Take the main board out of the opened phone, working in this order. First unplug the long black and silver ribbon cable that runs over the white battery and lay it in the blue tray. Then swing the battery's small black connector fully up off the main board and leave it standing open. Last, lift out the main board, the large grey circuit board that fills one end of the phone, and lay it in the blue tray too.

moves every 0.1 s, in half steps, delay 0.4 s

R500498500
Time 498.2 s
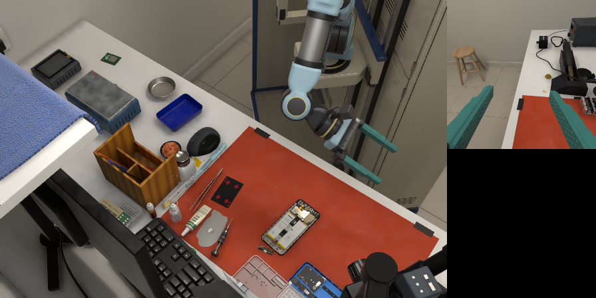C554 R585727402581539456448515416080e558639488

hold
Re481500507
Re469500512
R498498501e472500511
Re474500509
Re472502511
Re470502510
Re470502510
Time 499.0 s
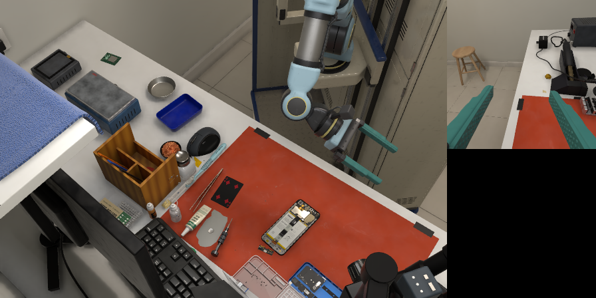C554 R585727402581539456448515416080e555639490

R501498502e470504510
Re468504510
Re466506511
Re466508511
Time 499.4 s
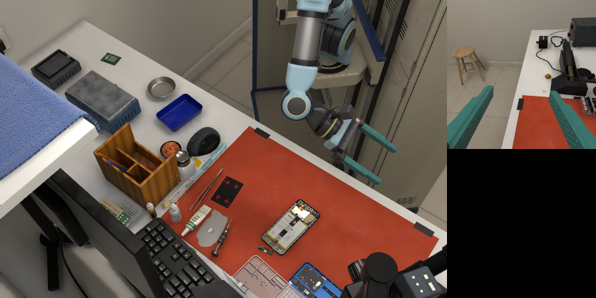C554 R585727402581539456448515416080e549639492

Re464510510
Re459510511
Re457512511
Re455514512
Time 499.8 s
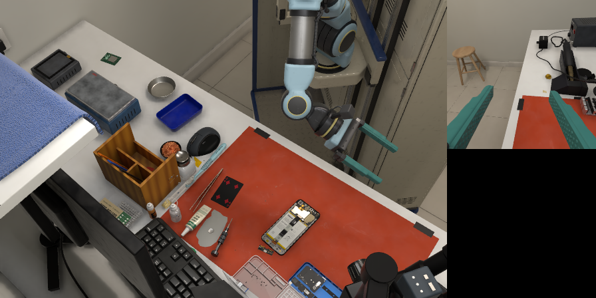C554 R585727402581539456448515416080e542640494

Re451518513
Re449522512
Re447524512
Re445528511
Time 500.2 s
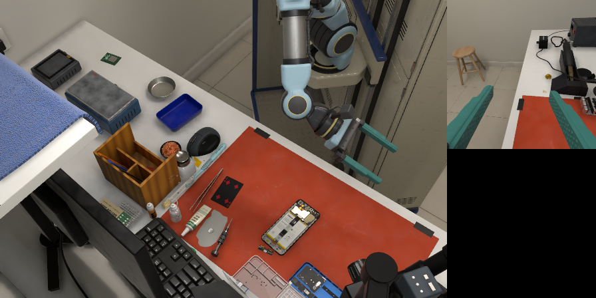C554 R585727402581539456447515416080e533642497

R501498502e443530511
Re443534511
Re445536509
Re448538506
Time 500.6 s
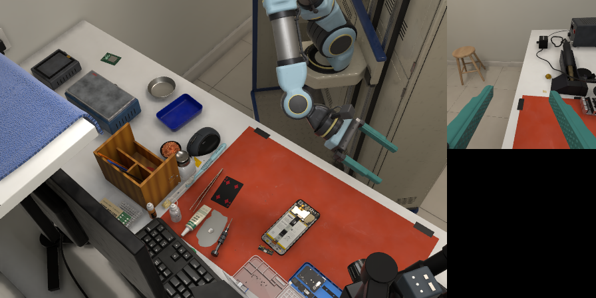C554 R585728402581539456447515416080e522647500

Re453538505
R500498500500498500500e455538504
Re458538502
R498500501499502502500e465532507
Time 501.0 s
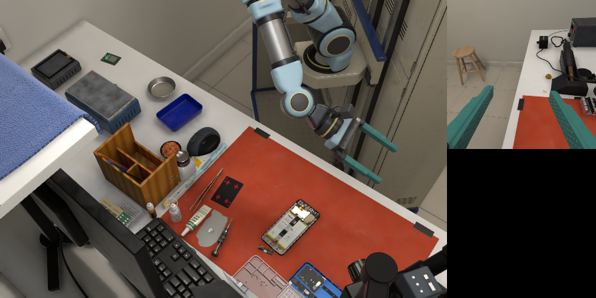C554 R585728402581539456447515416080e507656502

R494504500499510502500e480516513
R486510498499518502500
R478518498501526504500
R473522499500532506500
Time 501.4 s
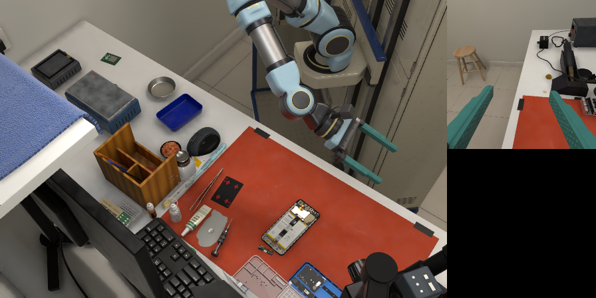C554 R585728402581539457448515416080e500663503

R470524497502534507500
R469524493502534507500
R468522489502534507500
R465522484503534505500e474536497
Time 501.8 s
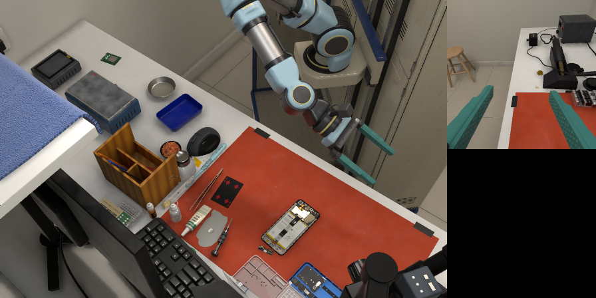C554 R582730401574541447437514423080e496665507

R464522479503534505500e479532488
R465522477502534507500e483530479
R465524477505534505500e487526471
R468524480505534505500
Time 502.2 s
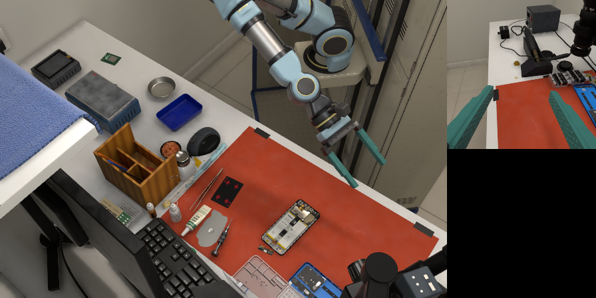C554 R575735400556545430419511442080e489672511

R468522480505534505500
R468522482505534505500
R469524485505534504500
R472524488505534504500
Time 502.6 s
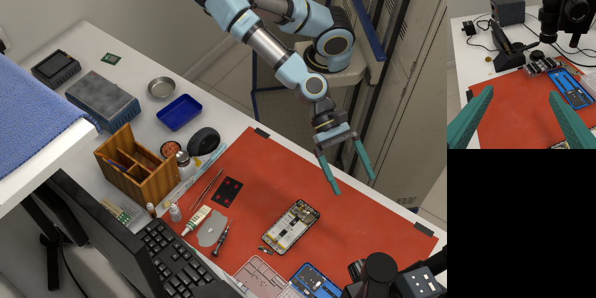C554 R567741395535549420407510465080e485679506

R473522492505534504500
R471522498505534504500
R472524504505534504500
R472524511506534502500
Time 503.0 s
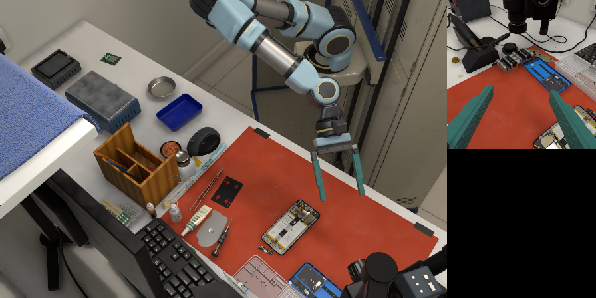C554 R560746391512553416401507490080e487681498

R473522515506534502500
R472524517508534502500
R473524515508534502500
R471522515506534500500
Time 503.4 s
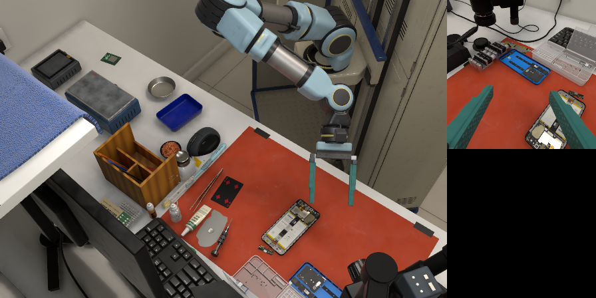C554 R554752390489556418401505516080e491680488

R471522515506534500500
R471524515506534500500
R473520513506532500500
R476516512504526499500
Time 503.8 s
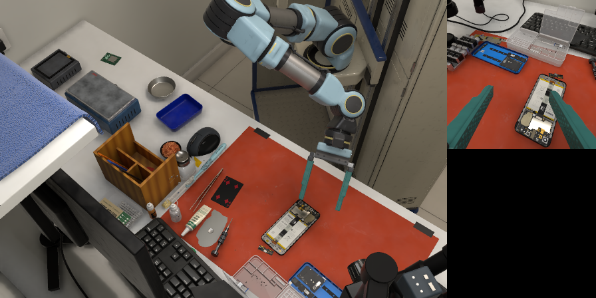C554 R547758394467560427410503544080e498679477

R483512510504520499500
R488508505502514501500
R495504503
hold
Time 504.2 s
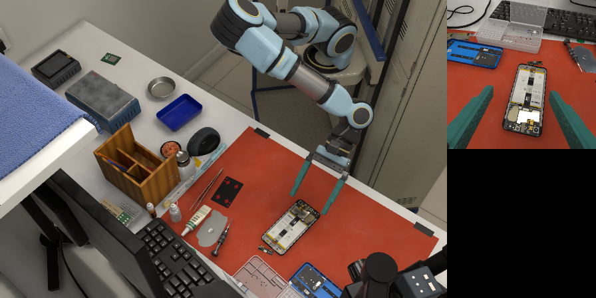C554 R541762397452563439422501562080e501680472

hold
hold
hold
hold
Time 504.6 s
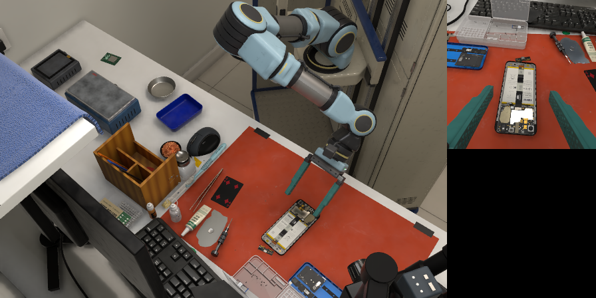C554 R538765398446564445429500570080e502681469

R499496502
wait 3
R486512490500500500471e488518499
R473526480
R467532478
R467530478
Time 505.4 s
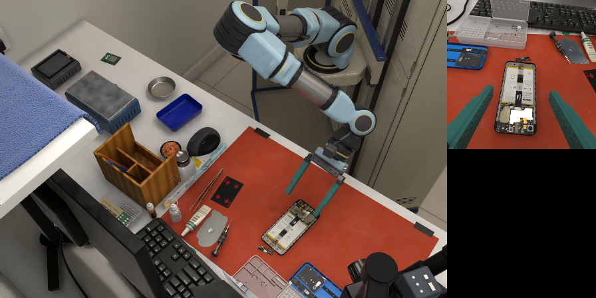C554 R538764398446564445429500570080e502681469

R467530478
R471528479
R482516489
R495504496
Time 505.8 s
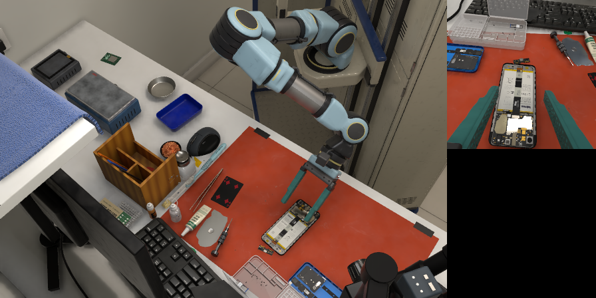C554 R533769395446564445429500570060e499685469

hold
hold
R490500491
R476502481
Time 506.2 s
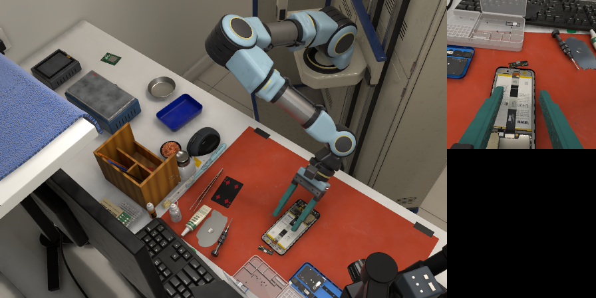C554 R527775390446564445429500570051e497690469

R465504469
R459504463
R465504469
R476504481
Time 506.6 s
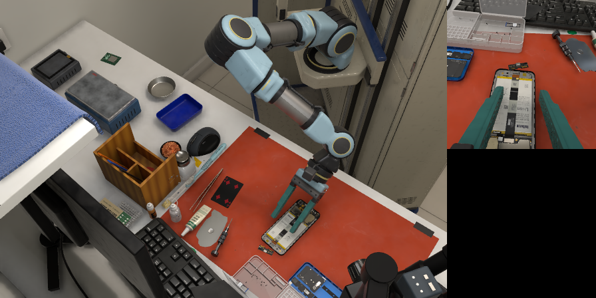C554 R525776388446564445429500570051e496690469

R488508490
R497512497
R502512501500500500500
R500510500
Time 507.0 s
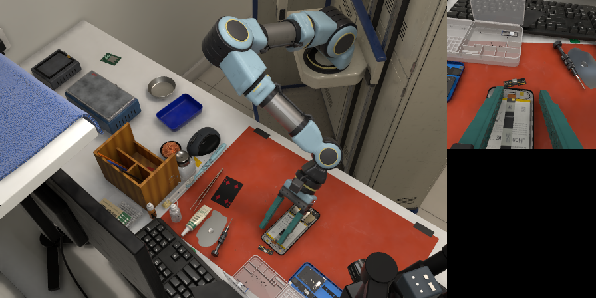C554 R517777382446564445429500570051e494692470

R500506500
hold
hold
R499498504500500500497
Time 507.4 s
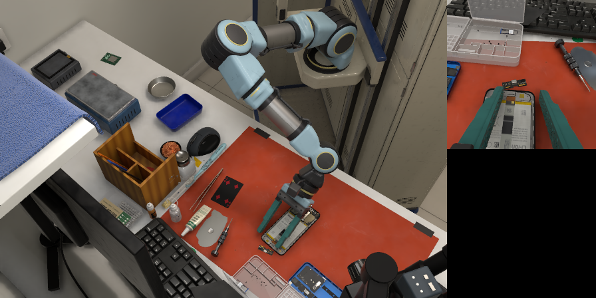C554 R517779381446564445429500570051e494694469

R496496505500500500496
hold
R499498502500500500497
hold
R500498500500500500497
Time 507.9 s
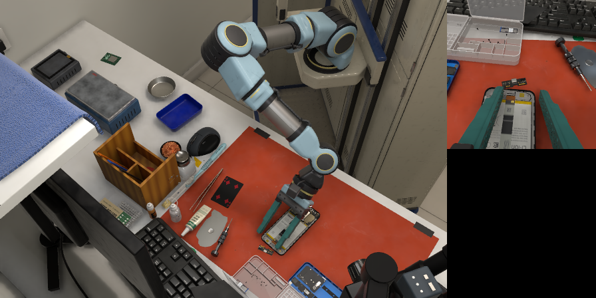C554 R517780381446564445429500570050e494695469

hold
R502498501500500500497
hold
R502498501500500500497
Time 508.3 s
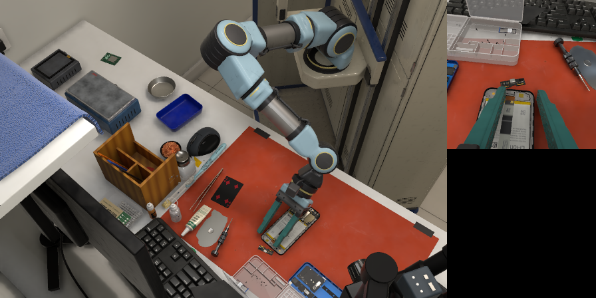C554 R516780381446564445429500570044e493694470

hold
hold
R499500502500500500504
hold
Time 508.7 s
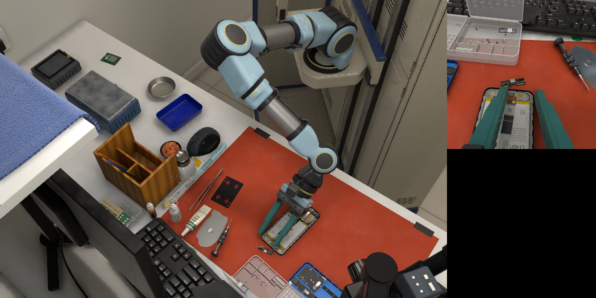C554 R517780382446564446429500570039e493694469

R500498500
R500492500
R500488500500500500497
R505488497
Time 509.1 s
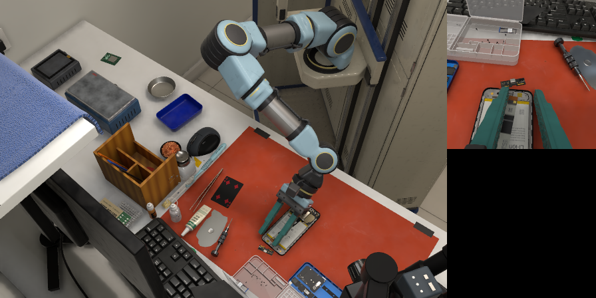C554 R517780382446564446429500570040e493694469

R511492491500500500497
R512496489
R509498492500500500497
hold
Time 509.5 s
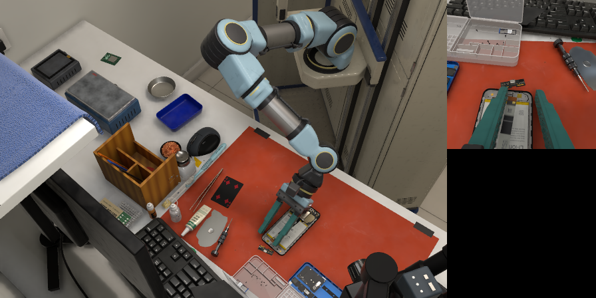C554 R517779381446564446429500570037e494693470

R502500501500500500497
hold
R500498500500500500497
R500498500
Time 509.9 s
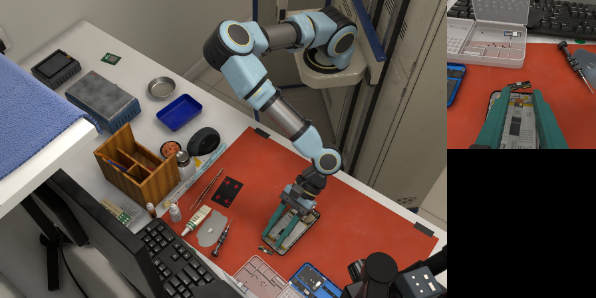C554 R519778379446564446429500570031e495693468

R500498500500500500497
hold
R501502502
R502506501
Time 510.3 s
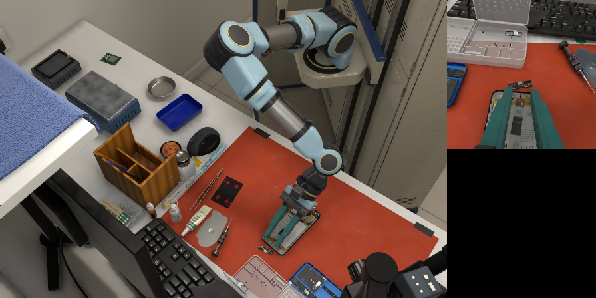C554 R519778379446565446429500570025e495694468

R500508500
R500508500
R502506501
hold
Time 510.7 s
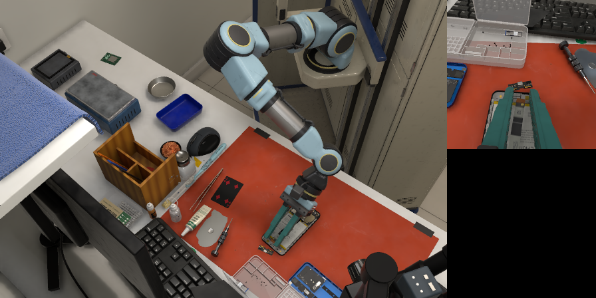C554 R519778379446565446429500570022e495694468

hold
R499500502500500500497
hold
R499500502500500500497
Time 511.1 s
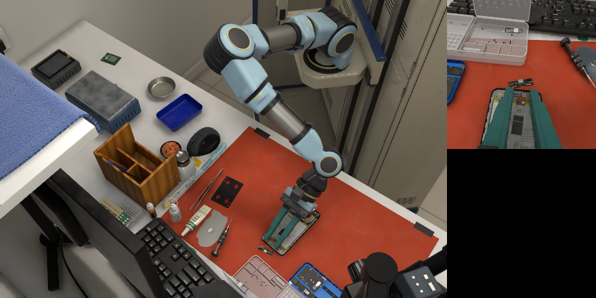C554 R519780379446564446429500570022e495695467

hold
R502498501500500500497
hold
R502500501501500498497
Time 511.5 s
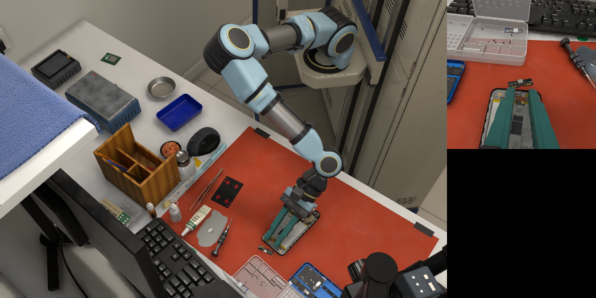C554 R519780379446564446429499570017e495695467

hold
R499500502500500500497
Re496508501
hold
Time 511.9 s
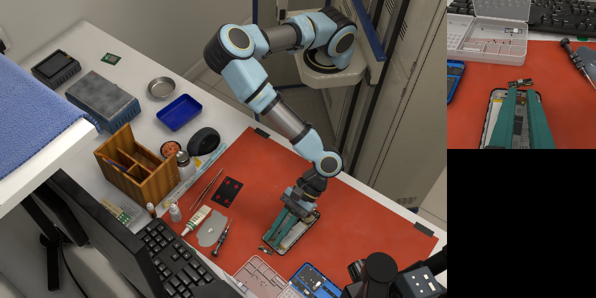C554 R519780379446564446429499570013e495695467

R499498502500500500497
hold
hold
R499494502
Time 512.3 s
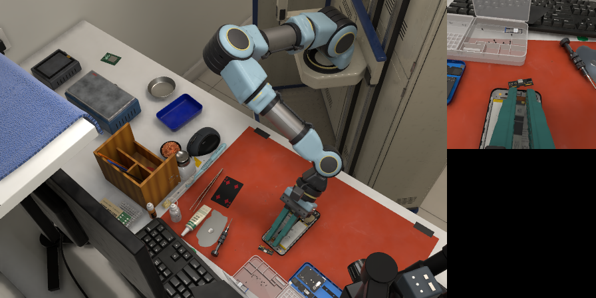C554 R519780379446564446429500571013e495696467

R499486502
R499480502
R500476500
R502470501
R502468501
R500480500
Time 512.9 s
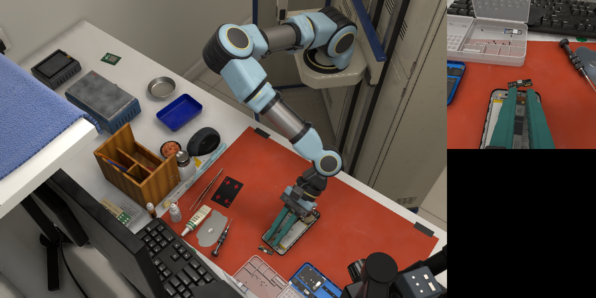C554 R519779379446564446429500571013e495695467

hold
hold
R499496502
R492482512
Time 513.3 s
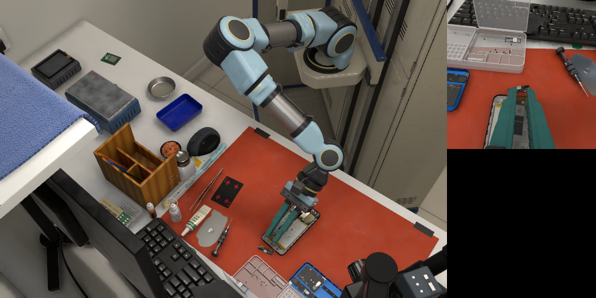C554 R519773380446564446429500570013e495691470

R484466527
R474448540
R466436553
R460438559
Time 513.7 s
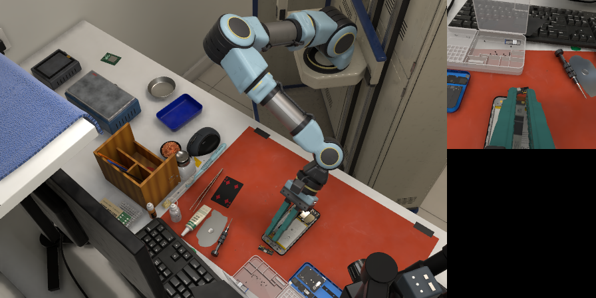C554 R518772380446564446429500570013e495690470

R457450565e484458593
R453466570502500499500e483470595
R449480575
R446490578
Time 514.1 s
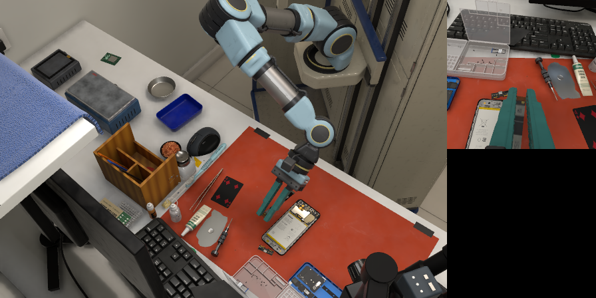C554 R512760389446564446429500570013e493681482

R444496580500502500500
R441498577
R439498576
R439500576501500498500e500504608
